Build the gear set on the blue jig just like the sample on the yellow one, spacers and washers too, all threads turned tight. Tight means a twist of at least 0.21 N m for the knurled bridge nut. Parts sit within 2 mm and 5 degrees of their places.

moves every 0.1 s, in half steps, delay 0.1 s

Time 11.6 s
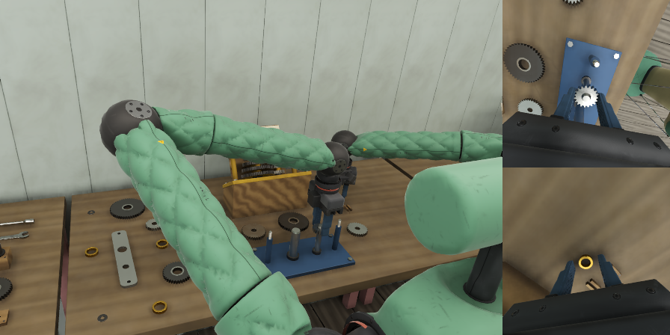C528 R578692555500600500598500483043e692615505 L552673481500600500534500406040e441583432

L500554496e504536525
L498546496e505532522
L498536496
L498522496
L498512496
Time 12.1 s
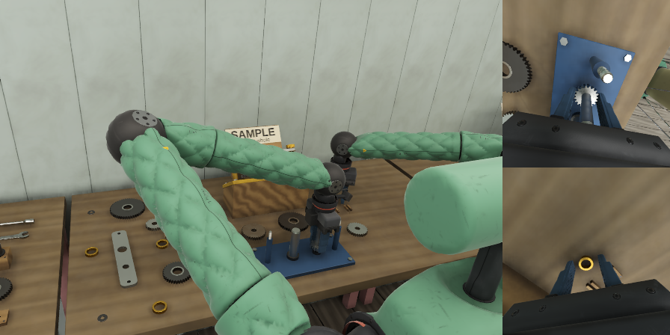C528 R578692555500600500598500483043e692615505 L552686481500600500534500406040e442588436

L498504496
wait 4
R498496496
hold
hold
hold
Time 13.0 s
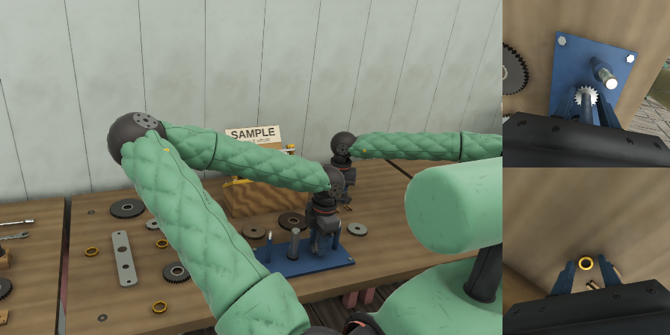C528 R578692555500600500598500483043e692615505 L552687481500600500534500406040e442589436

R499496498500500500460 L498502496500500500513
R499496498500500500460
R499496498500500500460
R498496496500500500460 L499496498
R498496496500500500475
hold
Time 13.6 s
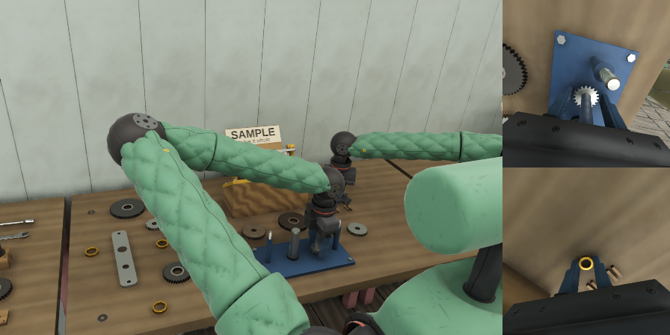C528 R577692555500600500598500483025e692615505 L551688481500600500534500406053e442589436

R498488496 L499486498
R497470495 L499468498
R493450479500506500500 L493442499e494482485
R485432456500516500500 L480416501e487472471
R478426434502526499500 L459406508e472474456
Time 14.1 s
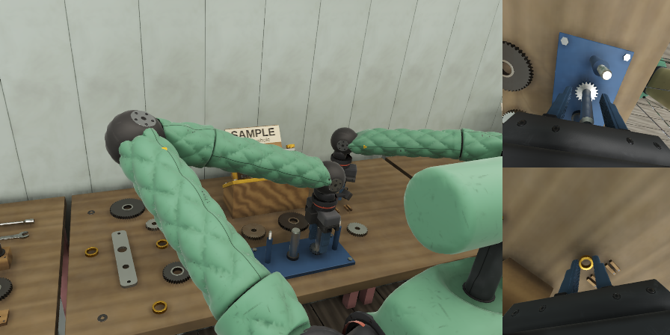C528 R577687554500600499598500481025e692613505 L551681481500600500534500406053e441586434

R471434420500532500500 L435414514e459488449
R465444410500538500500 L414430521e450500445
R466454407499540498500 L404450524e449512448
R466460403497544499500e475466500 L395464529500500500540e450520449
R465464401498546501500e473468501 L393476528501500502540e452524453
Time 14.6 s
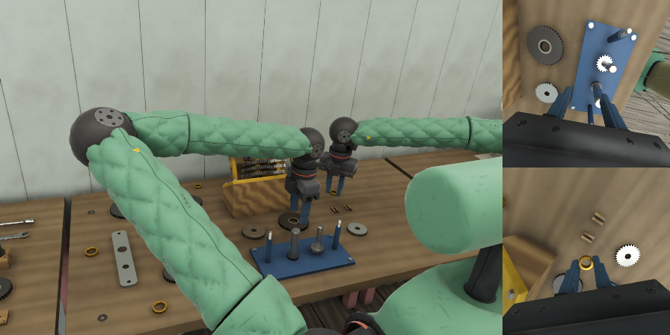C528 R568671530501600500586500449025e690601503 L530661487501600500534500406053e427582415

R464468399500546500500e470468500 L393484528501500502540e455528458
R466472398500544500500e465468503 L393490528500500500540e460530460
R464474399500544500500e461468503 L390494527500500500521e464530463
R466474398498542501500e458466502 L388498528e469530467
R466478403498538501500 L391502529e471532472
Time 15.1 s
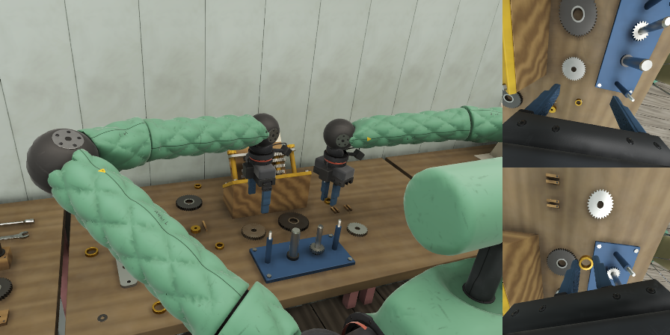C528 R559663504501600501558500419025e683590502 L502658496501600500534499406110e415588402

R470482410498534501500 L391506529e474532477
R474488421500526500500 L391506529e479530482
R480494438500518500500 L395508529e481530485
R487498455500512500500 L395512529e484532491
R493500470498508501500 L393514530e487528493
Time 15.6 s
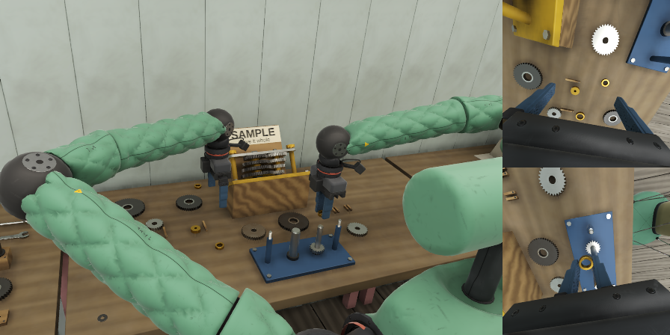C528 R551661484501600500536500407025e674582501 L473660504501600500534499406110e408595394

R498502483 L393514530e490526498
L395514529e492526502
L397516528e493526504
L395520529e496526509
L397520528
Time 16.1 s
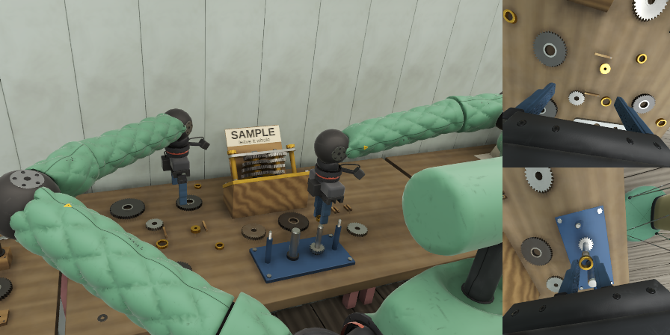C528 R550661481500600500534500406025e673582501 L444666512501600500534499406110e405601391

L397520528
L395524529
L395526529e505526531
L401528526e509522538
R502498499500502500500 L411526525e511522537
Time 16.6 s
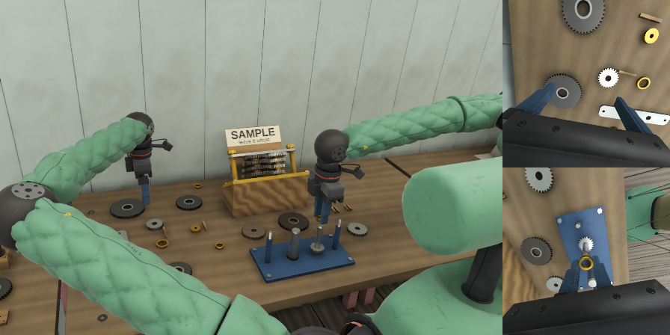C528 R550661481500600500534500406025e673582501 L415673520501600499534499406110e404607395

L424528520
L441526518
L461524512501502502500
L480518506
L494510501
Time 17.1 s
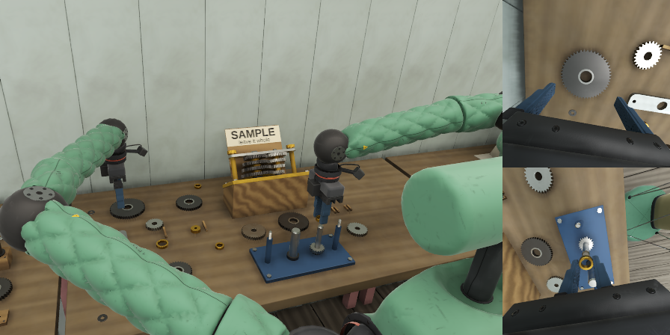C528 R550661481500600500533499406025e673582501 L399680525501600500533499406110e405612398

hold
L502498499
hold
hold
hold
hold
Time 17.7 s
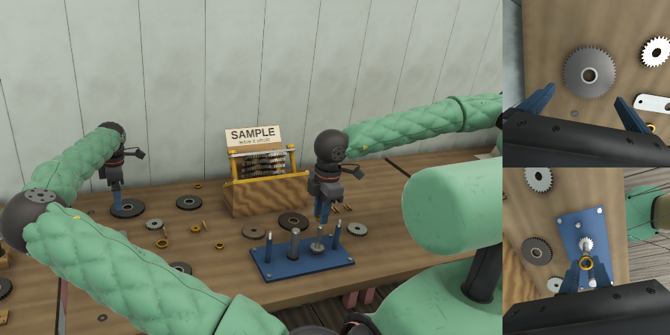C528 R550661481500600500533499406025e673582501 L398682526501600500533500406110e405613399

R506498499 L506494499
L507492501
hold
hold
hold
R504510498 L504508498
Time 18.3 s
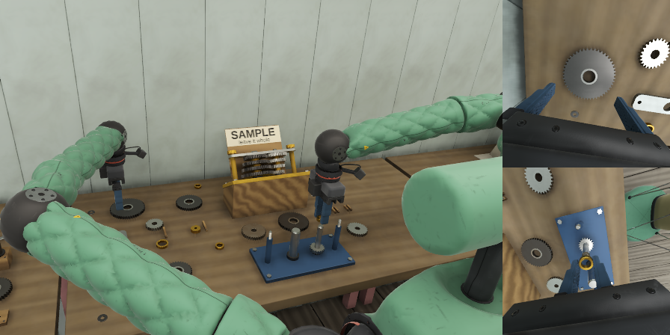C528 R551661481500600500533499406025e673582501 L399682526501600500533500406110e405613399

R506520499 L506520499
R506524499 L507532501
R504522500 L507536501e508518528
R504526498 L512532501
R504534498 L518522504
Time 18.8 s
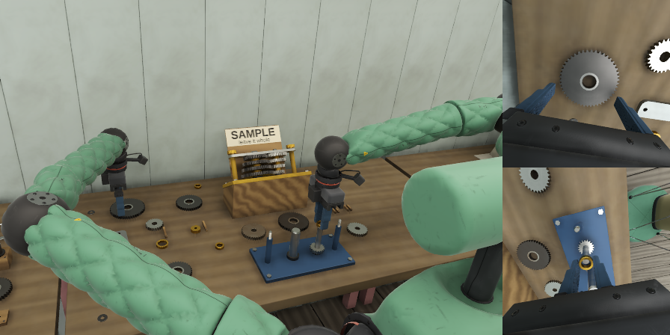C528 R551667481500600500533499406025e673585502 L399689526501600500533500406110e405615400

R502550499 L523512506
R502560499e480534518 L526502506
R504556498e482532517 L522496507
R503544496e485528515 L515494503
R503530496
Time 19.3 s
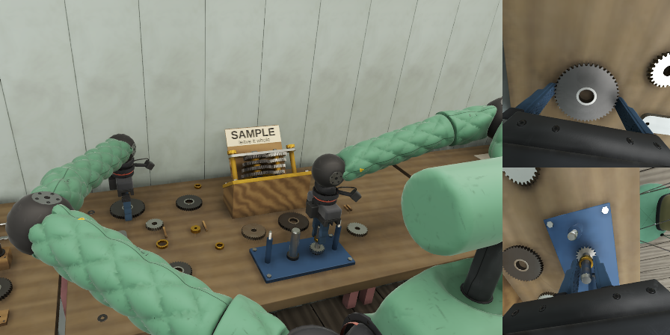C528 R551680481501600499533499406025e670591506 L404693528501600500533500406110e406616402

R504520498
hold
hold
R504500498500500500513 L504496500500500500460
L504496500500500500460
